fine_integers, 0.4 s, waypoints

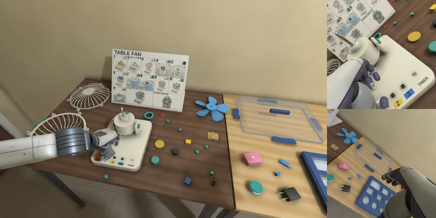R 279 -450 425, 0 0 -100, 100 0 0, 96, tips 15 -12 123, 21 106 124, 4 106 125, -13 107 122, -28 104 102. L 436 272 76, 0 0 -100, -99 17 0, 21, tips 16 -22 107, 17 -73 108, 6 -43 74, -10 -40 66, -21 -39 60. Base. Head 10 44. Camera 130 14 638, 71 13 -69, 17 -98 0
27894,-44992,42479,-22206,-22220,-1,9600,1494,-1205,12306,2111,10566,12423,395,10634,12532,-1254,10669,12162,-2814,10437,10222,43612,27168,7590,-20267,23990,-28,2113,1629,-2181,10654,1659,-7269,10788,645,-4318,7426,-966,-4016,6606,-2097,-3884,5982,0,0,0,1753,7645

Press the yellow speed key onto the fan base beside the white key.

27937,-44998,42455,-22203,-22223,3,9600,1492,-1200,12307,2112,10562,12425,393,10631,12533,-1256,10666,12164,-2815,10434,10224,45716,14924,7534,-13697,28354,-60,2114,1633,-2173,10656,1662,-7276,10784,646,-4320,7437,-969,-4023,6607,-2072,-3875,5986,-2,0,0,1753,7645
